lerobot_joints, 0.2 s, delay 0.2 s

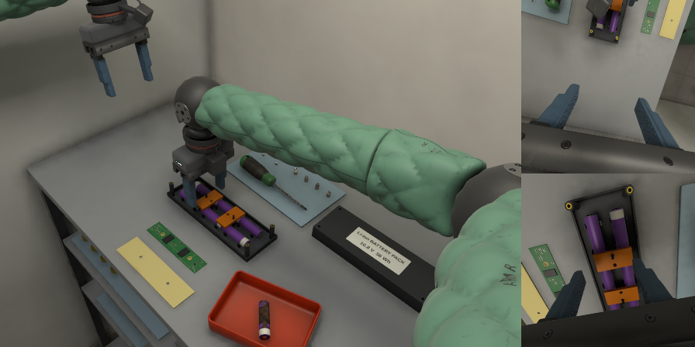R joints 71 27 -89 84 73 -80 4, 844 -59 59, 0 0 -100, 81 -59 0, 63. L joints 76 26 -76 70 87 -91 -83, 945 110 228, -12 -17 -98, -81 58 0, 74. Torso joints 843. Base. Camera 208 -237 698, 74 8 -67, 14 -99 4
{"right_j1.pos": 70.7, "right_j2.pos": 27.2, "right_j3.pos": -88.8, "right_j4.pos": 84.2, "right_j5.pos": 72.9, "right_j6.pos": -80.4, "right_j7.pos": 4.5, "right_grip.pos": 57, "left_j1.pos": 76.4, "left_j2.pos": 26.4, "left_j3.pos": -75.9, "left_j4.pos": 70.3, "left_j5.pos": 87.1, "left_j6.pos": -91.5, "left_j7.pos": -83.4, "left_grip.pos": 68, "t1.pos": 842.9, "forward.pos": 0.0, "left.pos": 0.0, "turn_left.pos": 0.0}

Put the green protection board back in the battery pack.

{"right_j1.pos": 70.0, "right_j2.pos": 28.7, "right_j3.pos": -90.5, "right_j4.pos": 94.7, "right_j5.pos": 70.8, "right_j6.pos": -81.3, "right_j7.pos": 13.3, "right_grip.pos": 40, "left_j1.pos": 76.4, "left_j2.pos": 26.4, "left_j3.pos": -75.9, "left_j4.pos": 70.3, "left_j5.pos": 87.0, "left_j6.pos": -91.4, "left_j7.pos": -83.4, "left_grip.pos": 68, "t1.pos": 843.0, "forward.pos": 0.0, "left.pos": 0.1, "turn_left.pos": 0.0}
